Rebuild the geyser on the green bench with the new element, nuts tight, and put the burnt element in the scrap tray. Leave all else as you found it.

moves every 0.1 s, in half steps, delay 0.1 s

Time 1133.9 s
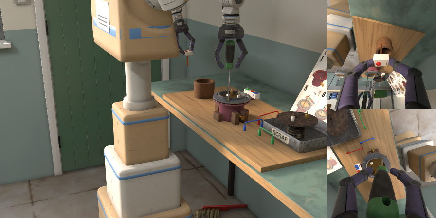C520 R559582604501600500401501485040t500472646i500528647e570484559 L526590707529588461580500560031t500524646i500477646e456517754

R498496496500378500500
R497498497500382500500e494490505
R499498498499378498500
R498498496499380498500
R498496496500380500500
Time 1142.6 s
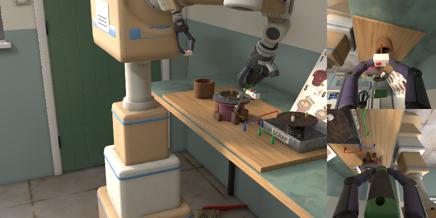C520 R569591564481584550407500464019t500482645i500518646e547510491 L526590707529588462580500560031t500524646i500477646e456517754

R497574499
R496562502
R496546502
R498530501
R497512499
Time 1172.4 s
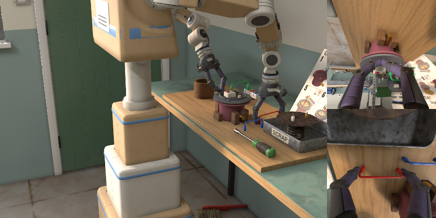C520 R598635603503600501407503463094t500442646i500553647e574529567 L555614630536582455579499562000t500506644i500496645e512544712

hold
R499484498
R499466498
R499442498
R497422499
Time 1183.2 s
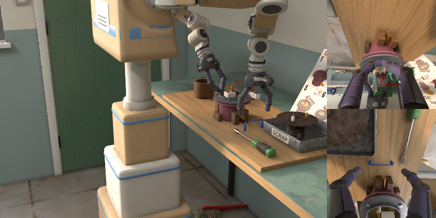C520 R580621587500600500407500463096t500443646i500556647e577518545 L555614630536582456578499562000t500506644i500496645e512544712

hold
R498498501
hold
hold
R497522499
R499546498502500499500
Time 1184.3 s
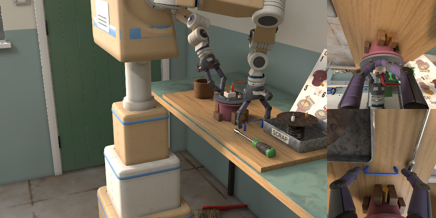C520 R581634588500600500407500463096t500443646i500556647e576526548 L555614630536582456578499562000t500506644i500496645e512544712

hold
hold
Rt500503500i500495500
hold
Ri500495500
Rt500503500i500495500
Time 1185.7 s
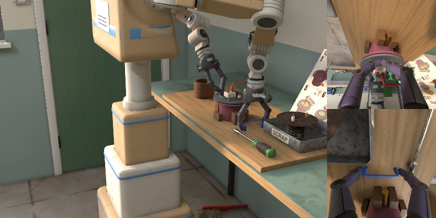C520 R580635588500600500407500463081t500448646i500546647e576528548 L555614630536582455578499562000t500506644i500496645e512544712

hold
hold
hold
R500484500
R500466500
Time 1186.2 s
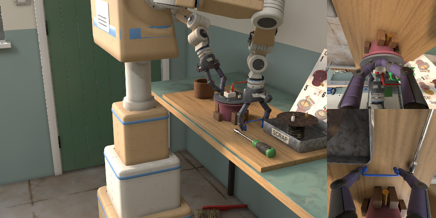C520 R580635588500600500407500463079t500449646i500545646e576528548 L555614630536582455578499562000t500506644i500496645e512544712

R499440498e506456495
R499420498
R499404498
R496400502
R498402519
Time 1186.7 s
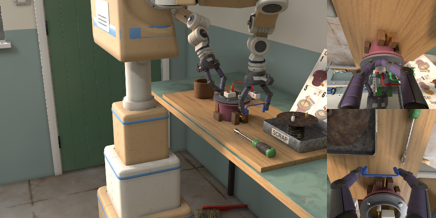C520 R581617588501600501407501463079t500449646i500545646e577517545 L555614630536582455579499562000t500506644i500496645e512544712

R497416543
R496444574
R495476595
R495492601
R494498593
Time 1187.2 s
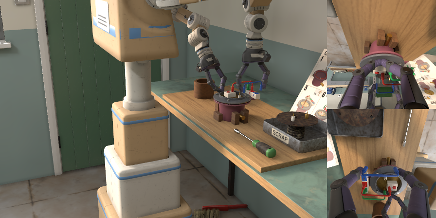C520 R580603604500600500407500463079t500449646i500545646e577507554 L555614630536582455579499562000t500506644i500496645e512544712

R495510562
R497522532
R500518509
R500508500
hold
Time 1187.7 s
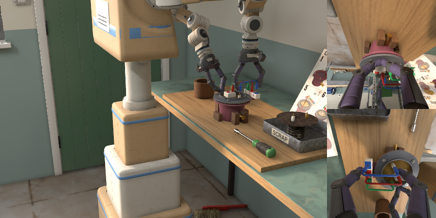C520 R579606616500600500407500463079t500449646i500545646e575510569 L555614630536582455579499562000t500506644i500496645e512544711

hold
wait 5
R497500499
R496504500
R496506500500502500500
R497506499e499500507
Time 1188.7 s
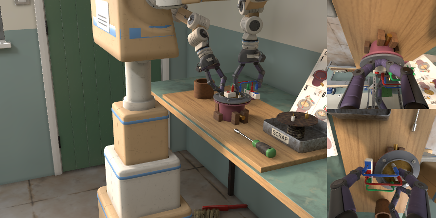C520 R579607616500600500407500463079t500449646i500545646e575511569 L555614630536582455579499562000t500506644i500496645e512544711

R498506496
R498506496 L500510496
hold
R499500498
hold
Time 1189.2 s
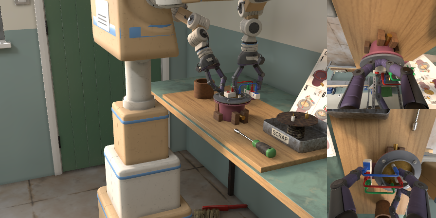C520 R579609616500600500407500463079t500449646i500545646e575512570 L555614630536582455578499562000t500506644i500496645e511544711

hold
R499504498
R499508498
hold
hold
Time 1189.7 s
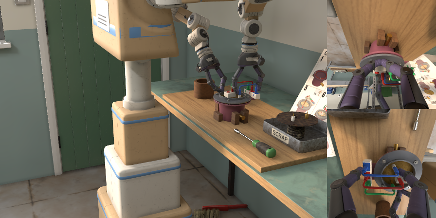C520 R579610616500600500407500463079t500449646i500545646e575512570 L555614630536582455578499562000t500506644i500496645e511544711

hold
Rt500504500i500495500
Rt500501500i500500501
Rt500498500i500502500
Rt500496500i500504500
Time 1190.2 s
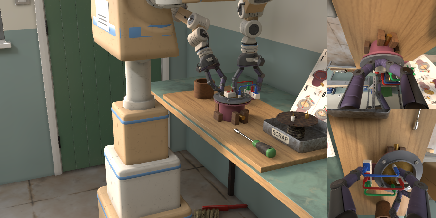C520 R579610616500600500407500463081t500449646i500546647e575512570 L555614630536582455578499562000t500506644i500496645e511544711

Rt500495500
Rt500497500i500504500
Rt500501500i500504500
hold
R498490496t500502500i500501500
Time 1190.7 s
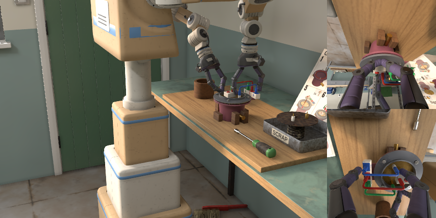C520 R579610616500600500407500463090t500445646i500552647e575512570 L555614630536582455578499562000t500506644i500496645e511544711

R498474496
R499460498t500501500
R499456498
R500464496497500503500t500512500i500488500
R500476496495500509500
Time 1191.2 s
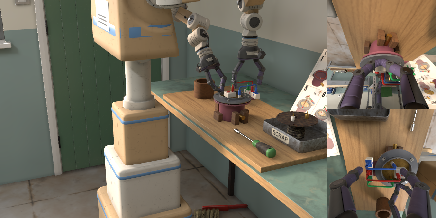C520 R579603616500600500407500463088t500447646i500552647e575508569 L555614630536582455578499562000t500506644i500496645e511544711

R501488497494500511500t500510500i500488500
R501492497495500513500t500505500i500488500
R500492496494500516500t500503500i500488500
R500492496494500516500t500505500i500488500
R501494497496500511500t500511500i500495500
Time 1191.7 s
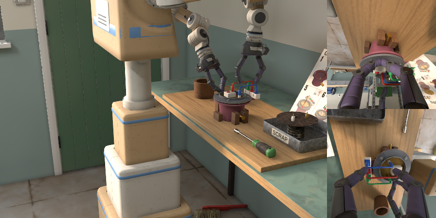C520 R579600616489599495408488464056t500460646i500533647e574507572 L555614630536582455578499562000t500506644i500496645e511544711

Rt500512500i500495500
Rt500501500
R498498496500500500500t500502499i500490498
Rt500504500i500498500
Rt500505499i500497499
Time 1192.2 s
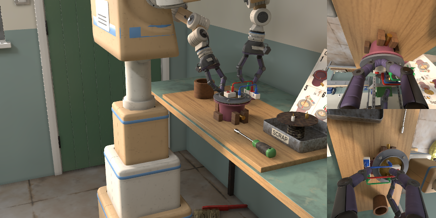C520 R579599616485599494408484464038t500469646i500524646e573507574 L555614630536582455578499562000t500506644i500496645e511544711

Rt500502501i500502501
Rt500501500i500498500
Rt500504499i500493498
Rt500502500i500501500
hold
Rt500499501
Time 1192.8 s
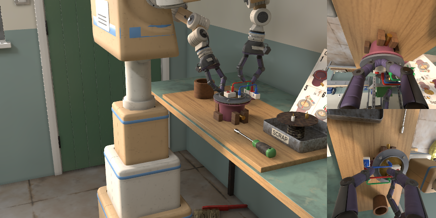C520 R579599616485599494408484464029t500475645i500521646e573507574 L555614630536582455578499562000t500506644i500496645e511544711

hold
R498502496
R498508496
R498510496
R498508496
R497510497
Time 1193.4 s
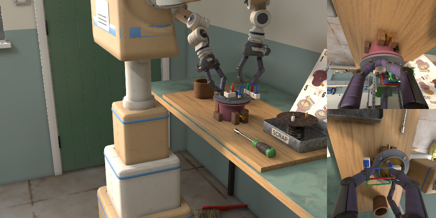C520 R579601616486599494408484464032t500475646i500524646e573508574 L555614630536582455578499562000t500506644i500496645e511544711

R497512497
R496516495t500498501
R495518494t500497501
Rt500495502
hold
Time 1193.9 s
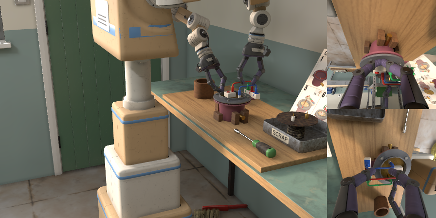C520 R580602616487599494408486464030t500478644i500524646e573508574 L555614630536582455578499562000t500506644i500496645e511544711

Rt500494503
Rt500493504
R493512494t500489504i500504500 L501508497
R493500494t500488504 L500496500t500484491i500526484
R492486493t500485503i500505500 L496480506t500496498i500509495
R495472485502500504500t500472501i500515500 L492466512t500517502i500483501
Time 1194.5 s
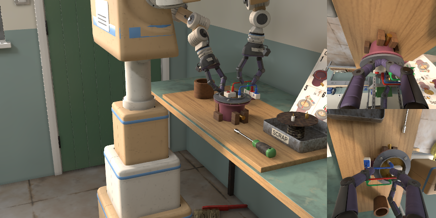C520 R580601616487599494408485464037t500474646i500527646e573508574 L555613630536582456578499562000t500506644i500496645e512543711

R494462472503500503500t500460497i500526500 L489458520500502500500t500525502i500470501
R490462445507500501500t500467497i500535500 L482456537503510503500t500540501i500461502
R489468417511500500500t500483499i500529500 L474450554506516504500t500540501i500455501
R489474399515500500500t500495500i500517499 L468446570506520504500t500535500i500461500
R491474392517502499500t500500501e493486354 L466444579507522506500
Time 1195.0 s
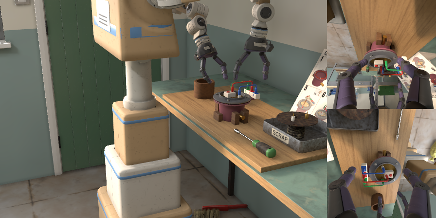C520 R579593603487599501408488463117t500431645i500565647e576503558 L551603639532584455583499556084t500552647i500451648e510536719

R490474395515500500500e479488362 L465444582508524507500t500512499
R490474395515500500500t500501500e465494364 L465446582508522507500t500507499
R490474395515500500500 L470452573507520506500t500504499
R491474392515500500500 L475462557504516505500
R491474392515500500500 L485478531t500499500
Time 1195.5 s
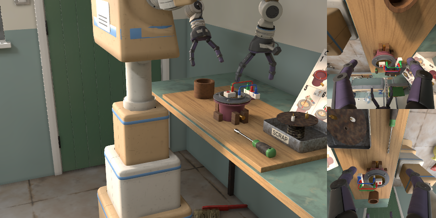C520 R577587576488598516408495462119t500432646i500568647e570501520 L543590659520587456591500541121t500570646i500433647e502523734

R490476395515500500500 L492490512501504502500
R491480412513500501500
R494484433509500500500
R496490462 L499500503
R496494486500500500500
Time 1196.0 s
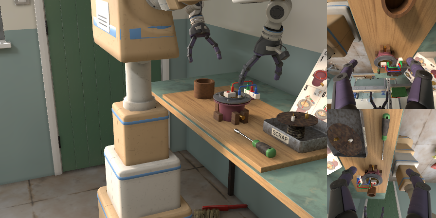C520 R575582554489595528408500462119t500432646i500568647e551507495 L542588661518588456593500538120t500569646i500433647e499520736

hold
hold
hold
hold
R495498502
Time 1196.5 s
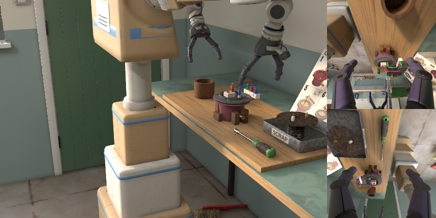C520 R575582553489596527408500462119t500432646i500568647e549507493 L542588661518588456593501538120t500569646i500433647e500520736

hold
hold
hold
R496496502
hold
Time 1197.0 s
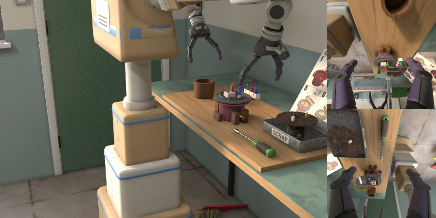C520 R575582553489596527408500462119t500432646i500568647e549507493 L542588661518588456593500538120t500569646i500433647e500520736

hold
hold
hold
hold
hold
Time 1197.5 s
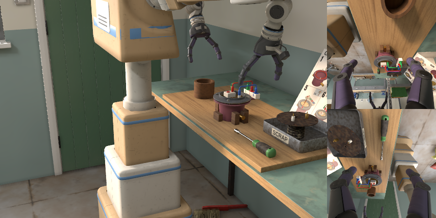C520 R575582553489596527408500462119t500432646i500568647e549507493 L542588661518588456593500538120t500569646i500433647e500520736

done
